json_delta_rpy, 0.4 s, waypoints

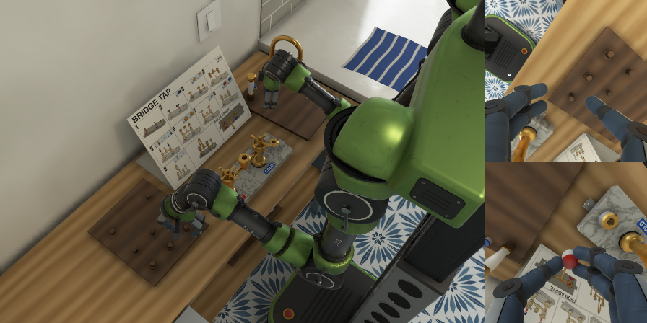R 548 -185 164, 7 6 -100, -70 71 0, 9, tips 0 -11 144, 12 17 146, -12 14 146. L 441 342 173, 0 0 -100, 83 55 0, 46, tips 0 32 145, 12 -31 147, -12 -30 146. Base. Camera -10 644 1262, 35 -44 -83, -78 -62 0

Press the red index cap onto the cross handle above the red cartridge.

{"right": {"position": {"x": -37.8, "y": 151.4, "z": 26.5}, "rotation": {"roll": 0.8, "pitch": 0.8, "yaw": 0.4}, "grip": 0.00, "thumb": {"thumb_x": 0.0, "thumb_y": 11.1, "thumb_z": -4.7}, "index": {"index_x": 0.0, "index_y": -9.7, "index_z": -3.1}, "middle": {"middle_x": 0.0, "middle_y": -9.7, "middle_z": -3.8}}, "left": {"position": {"x": 0.2, "y": 0.3, "z": -0.2}, "thumb": {"thumb_x": 0.0, "thumb_y": 0.1, "thumb_z": -0.1}, "index": {"index_x": 0.0, "index_y": -0.1, "index_z": -0.5}, "middle": {"middle_x": 0.0, "middle_y": -0.7, "middle_z": -0.3}}}
